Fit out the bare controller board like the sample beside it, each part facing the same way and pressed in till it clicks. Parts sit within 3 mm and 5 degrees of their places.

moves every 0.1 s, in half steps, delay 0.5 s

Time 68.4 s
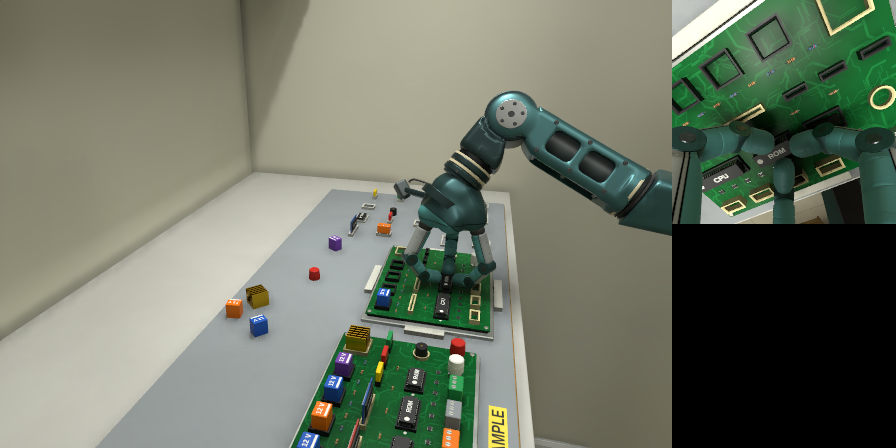C523 R540591413500600500597500525020t500481637i514508636m483510637e611554387

R500490500
R499486498
R499488494
R498492492
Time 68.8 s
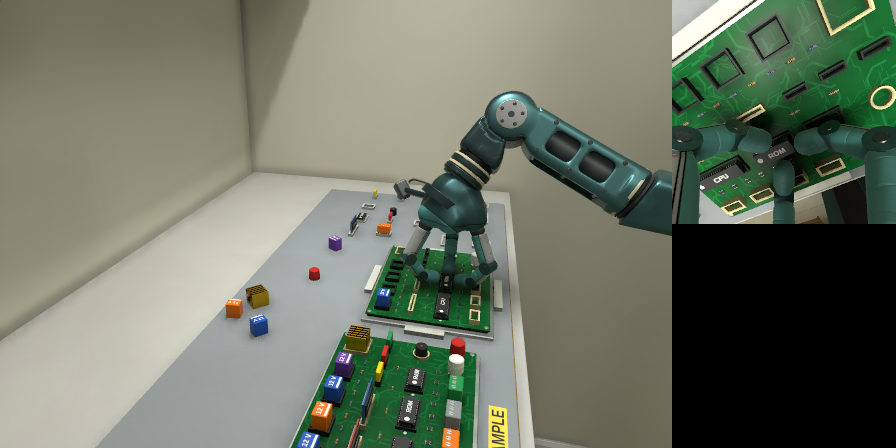C523 R540591413500600500597500525024t500479637i517510636m482510637e611554387

R497496495
hold
hold
hold
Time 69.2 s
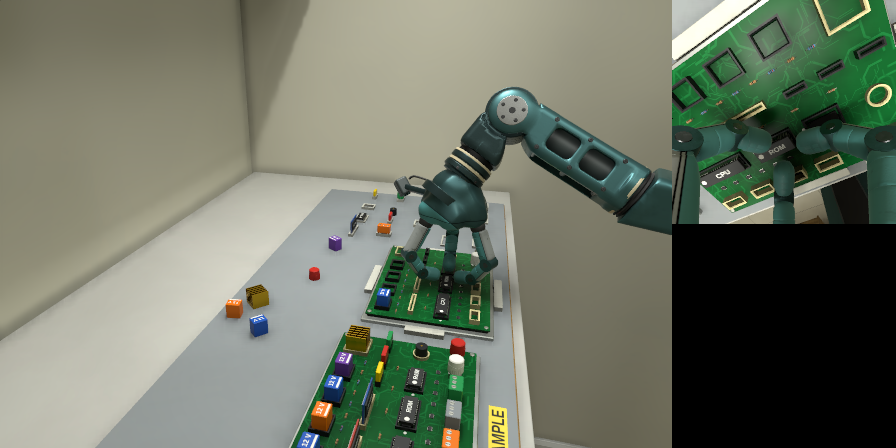C523 R540589413500600500597500525025t500479637i518510636m482510636e611554387

R500500496t500506499i496498500m504498500
R498500492
R498500492t500505500m504498500
Rt500504500i496498500m504498500
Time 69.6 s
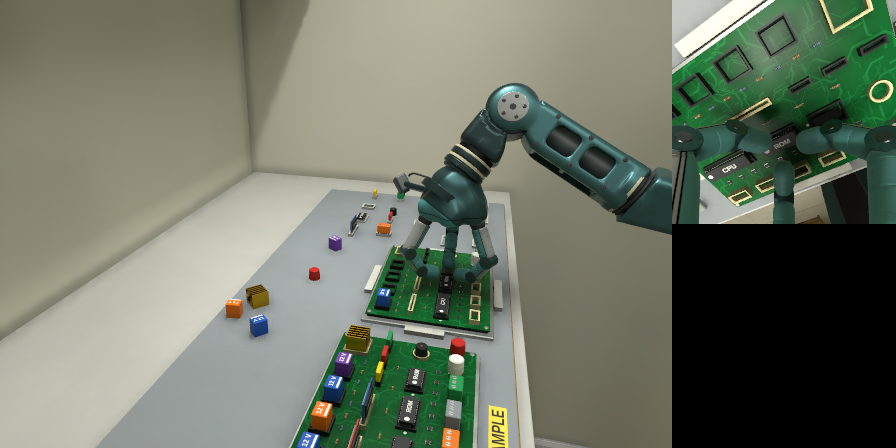C523 R539588412500600500597500525025t500479637i518510636m482510636e610554387

Rt500503500i496498500m504498500
Rt500504500i496498500m504498500
R500502500t500504500i496498500m504497500
R500506500t500504500i496498500m504497500
R500508500t500504500i496498500m504497500
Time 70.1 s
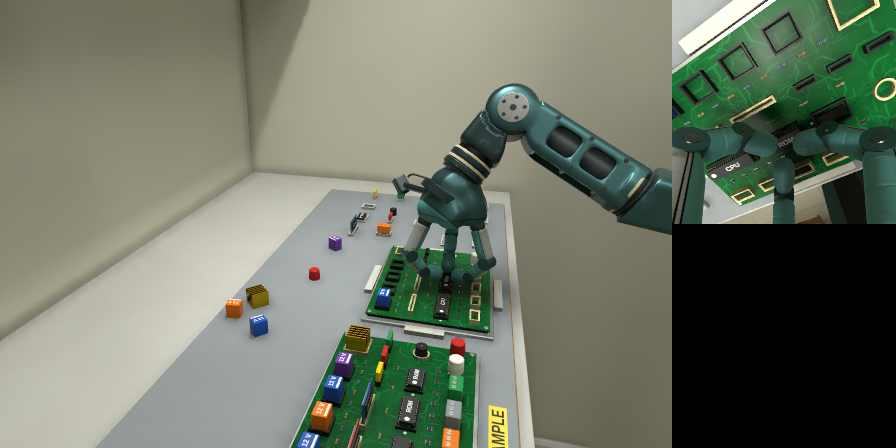C523 R539588411500600500597500525016t500485636i514508636m486508636e611554387

R500508500t500504500i496498500m504497500
R500510500t500505500i496498500m504498500
R503514501t500501499i499499499m502499498
R504518500t500505496i494496495m507496495
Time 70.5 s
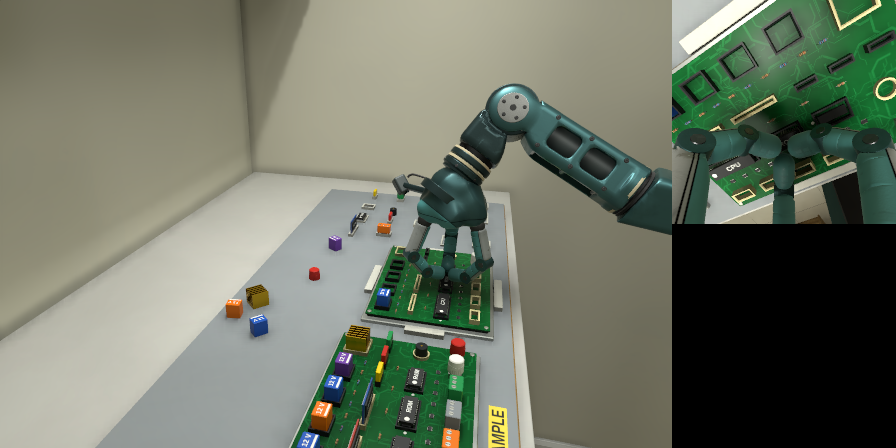C523 R539589411500600500597500525006t500490636i510506636m491505637e611554387

R504524500t500510492i487493489m514492489
R504528500t500514489i481489483m519489483
R504528500i482490485
R504528500t500513491
